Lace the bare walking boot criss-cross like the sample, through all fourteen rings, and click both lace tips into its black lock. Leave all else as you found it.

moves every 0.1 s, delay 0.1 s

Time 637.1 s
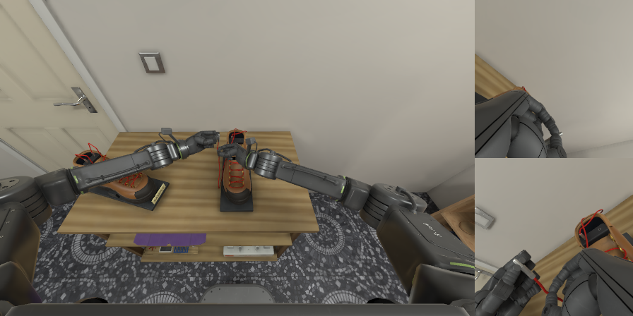C550 R484615353402515509515540590000t514533591i516543592m505537559r492534553l482533548e587594288 L488601357599487495491465407000t515468590i516456592m505463554r492465548l482465544e395577284 E500550

Rr500500498
Rm500500497r500500498l500500498
Rr500500498
Rr500500498l500501498
Rm500501499r500501498
hold
R502499499
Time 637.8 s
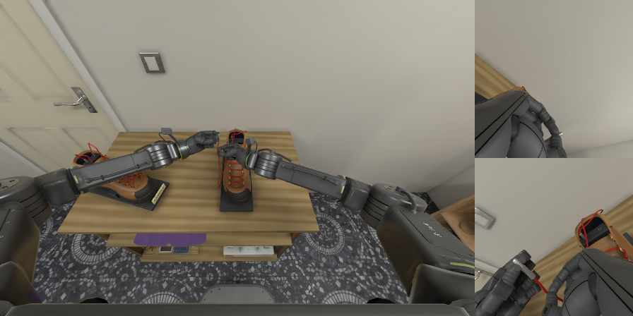C550 R484615353402515509515540591000t514533591i516543592m505537555r492534549l482534544e587594288 L488601357599487495491465407000t515468590i516456592m505463554r492465548l482465544e395577284 E500550

R504498498r500501499
R504497498
hold
hold
hold
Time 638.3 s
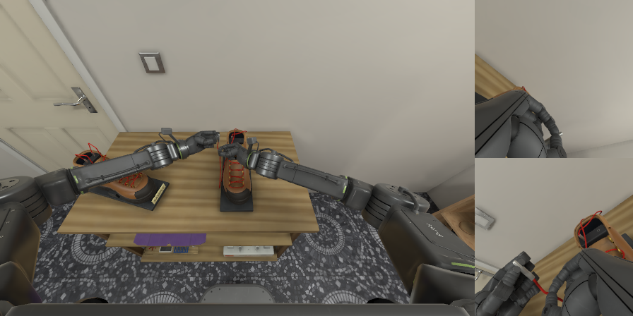C550 R485614353402515509515540590000t514533591i516543592m505538554r492536548l482534544e588593288 L488601357599487495491465407000t515468590i516456592m505463554r492465548l482465544e395577284 E500550

hold
hold
hold
Lt500497499i500503499
Lt500499500i500501500
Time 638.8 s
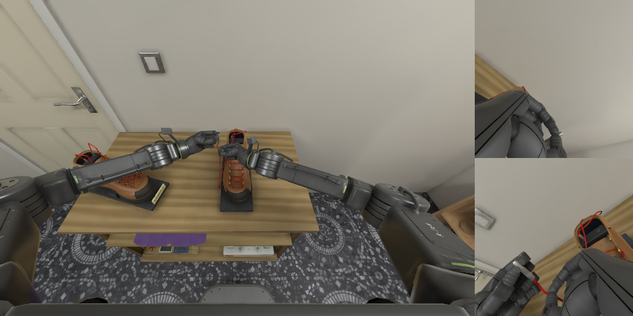C550 R485614353402515509515540591000t514533591i516543592m505538554r492536548l482534544e588593288 L488601357599487495491465407000t515468590i516456592m505463554r492465548l482465544e395577284 E500550

Lt500501500i500499500
Li500498500
Lt500502500i500498500
Lt500505500i499494500m500500502r500500501l500500501
Lt500506500i499492499m500501504l500502502
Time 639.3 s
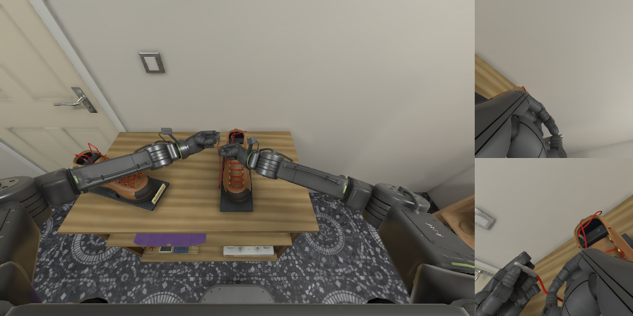C550 R485614353402515509515540590000t514533591i516543592m505538554r492536548l482534544e588593288 L488601357599487495491465407000t515469590i516455592m505463554r492465548l482465544e395577284 E500550

Lt500503500m500500505r500502503l500501502
Lm500500505r500503503
Lm500500504r500502503l500500501
Lr500500502l500500501
Lr500500502
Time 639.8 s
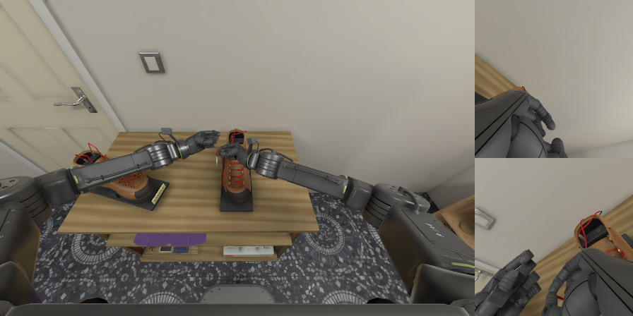C550 R485614353402515509515540590000t514533591i516543592m505538554r492536548l482534544e588593288 L488601357599487495491465407006t515474590i515447591m505463561r492467552l482467546e395577284 E500550

Ll501500501
Lr500499502l501501503
Lr500499501
L497499499r500499501
L493499499
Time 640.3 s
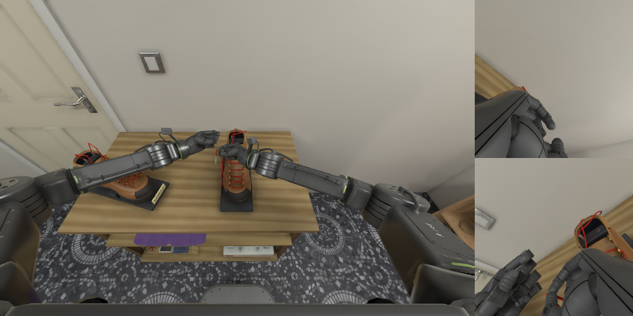C550 R485614353402515509515540591000t514533591i516543592m505538554r492536548l482534544e588593288 L488601357599487495491465407006t515474590i515447591m505463562r492467555l482468549e395577284 E500550

L489499499
L487499499502499502500
L486498498504498505500
L487497497507497508500
R501499499 L489496496510496511500
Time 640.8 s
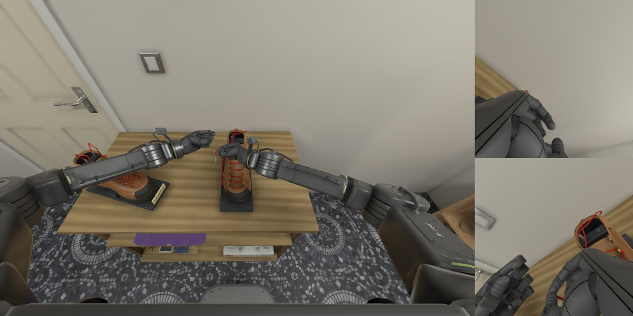C550 R485614353402515509515540590000t514533591i516543592m505538554r492536548l482534544e588593288 L483601357599490496492467406006t515474590i515447591m505463562r492466555l482468550e393575283 E500550

R501499499500499499500 L491496496513495513500
R501498499501498496500 L492496496515494515500
R502496499501496492500 L493496495515494515500
R502495499501494487500 L493496495515494516500
R503494499501493483500 L493496495515494515500
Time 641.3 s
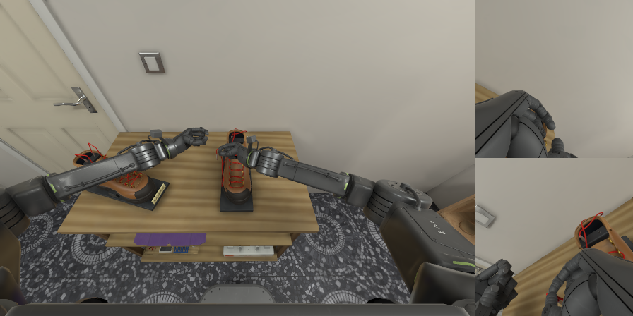C550 R485614353402519507514539591000t514533591i516543592m505538554r492536548l482534544e589590290 L479600356599510504505485401006t515474590i515447591m505463562r492466555l482468550e389576277 E500550

R503493499502492481500e498452524 L493496495515494515500
R503493499502492480500 L494496495515494515500
R503492499502491479500 L494496494515494516500
R502492499502491479500 L494496494515494516500e498508489
R502492499502491479500 L493497495515494515500e498507490
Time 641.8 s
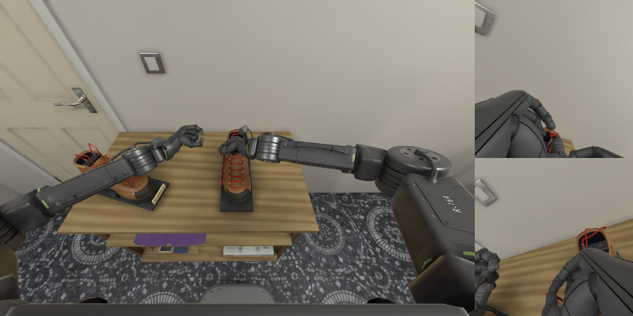C550 R487612353411546497513533594000t514533591i516543592m505538554r492536548l482534544e589571299 L475600355594531517515511402006t515474590i515447591m505463562r492466555l482468550e387582270 E500550

R502493499502491479500 L493497495515493515500
R502493499502491479500 L493497495515493515500
R502492499502491479500 L494496494515494515500
R501492498502491479500 L496497494514495516500
R501493498502491479500e478469507 L497498494514496516500
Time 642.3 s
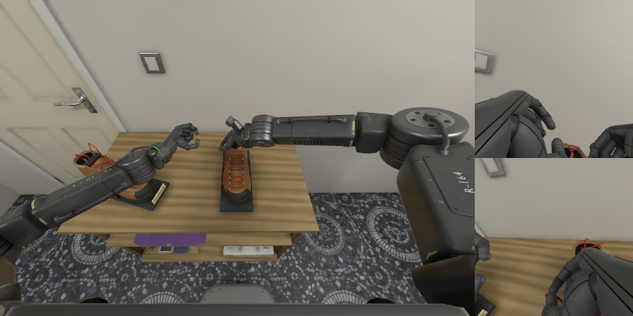C550 R488610353431572488510526596000t514533591i516543592m505538554r492536548l482534544e583554305 L471599354582546536518538409006t515474590i515447591m505463562r492466555l482468550e386585265 E500550

R501494498502491479500e477473506 L500499494513498517500
R501494498502490481500 L502500494512499518500
R500494499502488484500 L505500493511500519500
R500495499502487488500 L505501494510501519500
R500496499502490493500 L505501495506501513500
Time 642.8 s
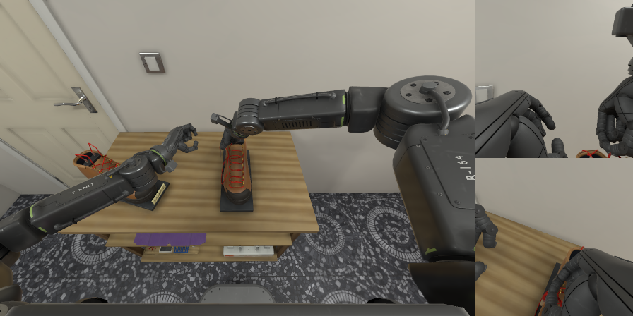C550 R489608352459589481502522598000t514533591i516543592m505538554r492536548l482534544e574543307 L470599352566557549508559420006t515474590i515447591m505463562r492466555l482468550e386585264 E500550

L503500497
hold
hold
R501500499500500500500
hold
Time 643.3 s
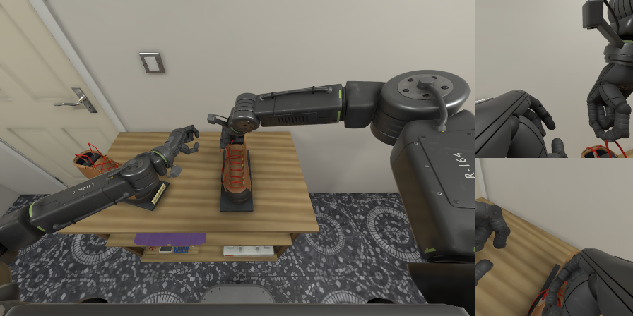C550 R489608352466592479495520598000t514533591i516543592m505538554r492536548l482534544e572542307 L471600351560562551501564423006t515474590i515447591m505463562r492466555l482468550e385584265 E500550

hold
R501499498
hold
hold
R501499499
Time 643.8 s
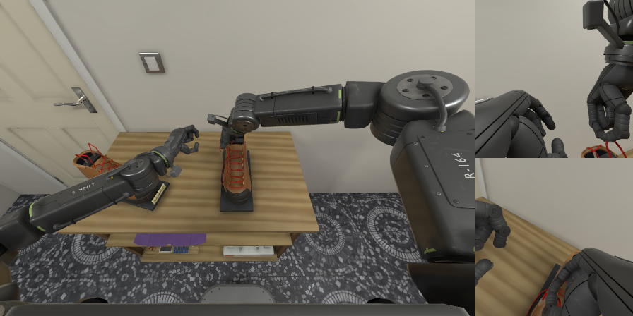C550 R489608352466592479495520598000t514533591i516543592m505538554r492536548l482534544e572542307 L471600351560561551501564423006t515474590i515447591m505463562r492466555l482468550e385584265 E500550

R501499499500496500500 L502500498502501504500
R500498499501489499500 L504500496505501510500
R499497500502483499500 L505501494508501516500
R499497500502479499500 L506501493510501519500
R498497499501478499500 L506502493510502520500e501493508
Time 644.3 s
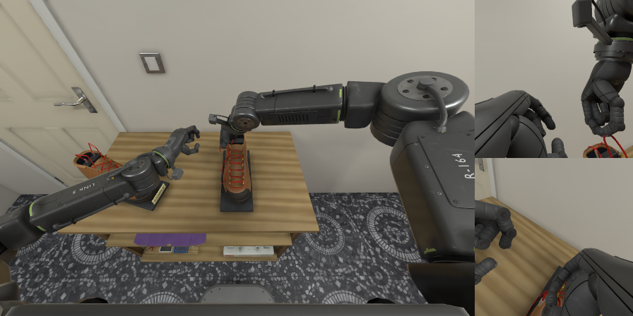C550 R489607352470592477484519597000t514533591i516543592m505538554r492536548l482534544e572542307 L472600350554564554494567426006t515474590i515447591m505463562r492466555l482468550e386583266 E500550

R498497499501478500500 L507502493510502520500e501493509
R498497499502478500500 L506502493510502520500
R498497499502477500500 L506502493510501520500
R499496499502477500500e495509502 L506502492510501520500
R498497499501477500500 L507502492509502520500
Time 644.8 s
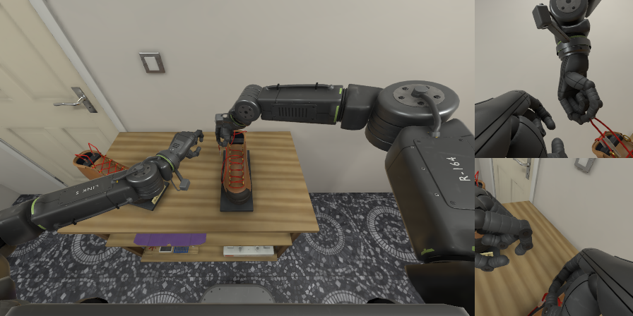C550 R488606352480593470453518586000t514533591i516543592m505538554r492536548l482534544e572546308 L473601348535569564470573438006t515474590i515447591m505463562r492466555l482468550e386581268 E500550

R498497499502478499500 L507503493509502520500
R498497499502478499500 L507503493510502520500
R498497499502478499500 L506503493510502520500
R498497499501477500500 L506502493510501521500
R498497498501477500500 L506503493510501520500
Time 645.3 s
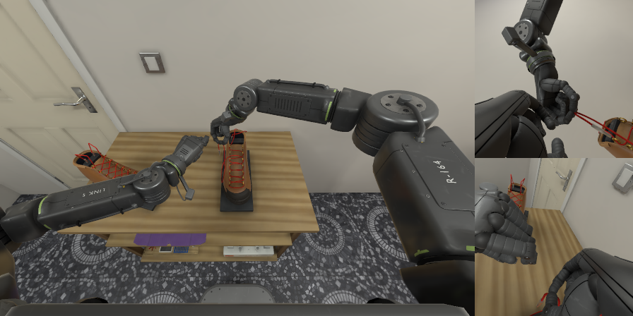C550 R487605352492594467426517565000t514533591i516543592m505538554r492536548l482534544e569551309 L475603346515566574447568450006t515474590i515447591m505463562r492466555l482468550e387580271 E500550

R498497498502477500500 L507503492510502520500
R498497498502478499500 L506503493510502520500e505498509
R498497498502478499500 L506503493509502520500
R498497498502479499500 L506504493509501520500
R498497498502480500500 L506504493509501520500
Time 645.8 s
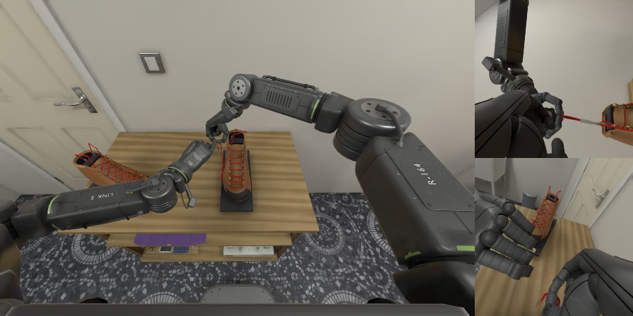C550 R486604352504595468408516536000t514533591i516543592m505538554r492536548l482534544e562555310 L477604343498555583426555462006t515474590i515447591m505463562r492466555l482468550e389580275 E500550

R499497498501484500500 L506504493510501520500
R500498498501488499500 L506504493510502520500
R500499498500493499500 L507504494510502520500
L507504496509503520500
R501499499500499500500 L509504500509503520500
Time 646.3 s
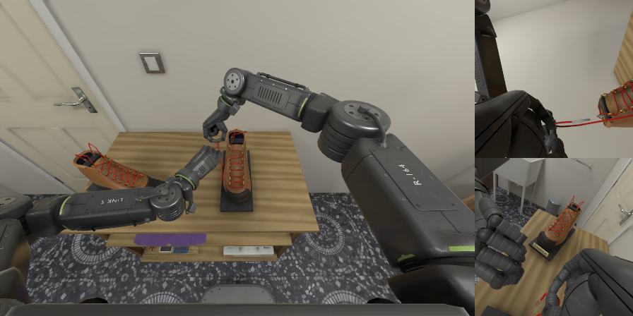C550 R485604352512595472402517514000t514533591i516543592m505538554r492536548l482534544e555556310 L479606341485539591411535471006t515474590i515447591m505463562r492466555l482468550e392582277 E500550

L512505505508504520500e511497516
L513505508507505520500
L513505510506505518500
L511504509504505515500
L509503506503504510500
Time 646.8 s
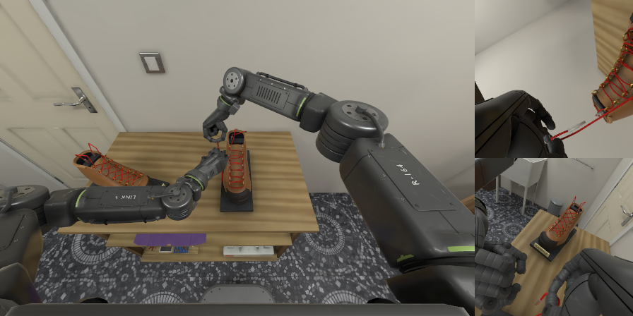C550 R485604352513595472402517513000t514533591i516543592m505538554r492536548l482534544e554556310 L483607343482522596403509480006t515474590i515447591m505463562r492466555l482468550e397581283 E500550

L505501504502502506500
L503500501501501503500
R501499498
hold
hold
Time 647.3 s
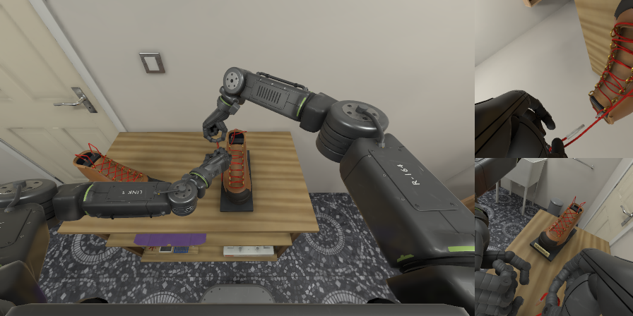C550 R485603352513595472402517513000t514533591i516543592m505538554r492536548l482534544e554556310 L485608346484517597401500483006t515474590i515447591m505463562r492466555l482468550e399581286 E500550

L501500502
L501502506499500500500
L501503510498500500500
L501503512
L501503513498500500500
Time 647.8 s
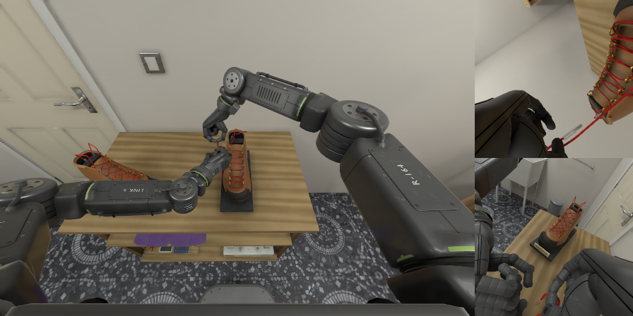C550 R485603352513595472402517513000t514533591i516543592m505538554r492536548l482534544e554556310 L486609348484518597401500483006t515474590i515447591m505463562r492466555l482468550e399580286 E500550

L501503512498500500500
L501503509
L501502506499500500500
hold
hold
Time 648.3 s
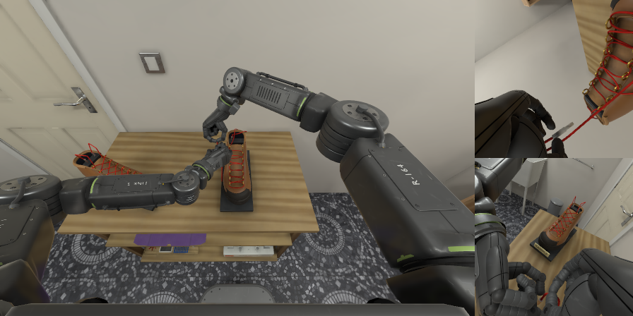C550 R485603352513595472402517513000t514533591i516543592m505538554r492536548l482534544e554556310 L486611353484520596401499483006t515474590i515447591m505463562r492466555l482468550e401580288 E500550

hold
Lt500498500i500502500
Lt500496500i500504500
Li500504500
Li501504500
Lt500498500i501505500
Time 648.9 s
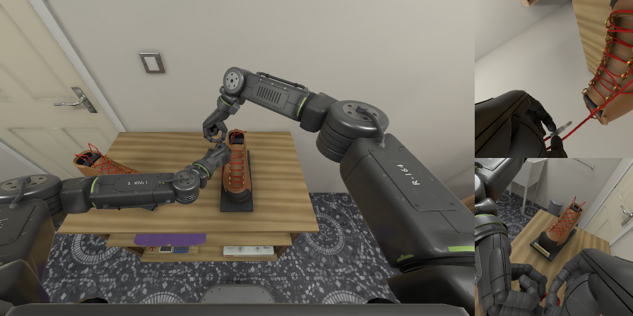C550 R485603352513595472402517513000t514533591i516543592m505538554r492536548l482534544e554556310 L486611353484521596401499483001t515470590i515450591m505463562r492466555l482468550e401580288 E500550

Lt500498500
Lt500497500i500505500
Lt500500499i500501499
Lt500497498i500503498m500500498r500500498l500499498
Li501503497m500500497l501500498
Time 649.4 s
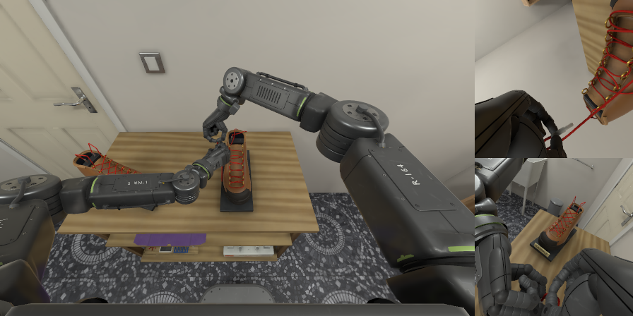C550 R485603352513595472402517513000t514533591i516543592m505538554r492536548l482534544e554556310 L486611353483521596401499483000t514470590i516454592m505463562r492466555l482468550e401580288 E500550

Lt501496498i501504498r500500497l501500498
Lm500500497l500500498
Lr500500498l500500498
Lm500500497r500500498l500500498
Lr500500498
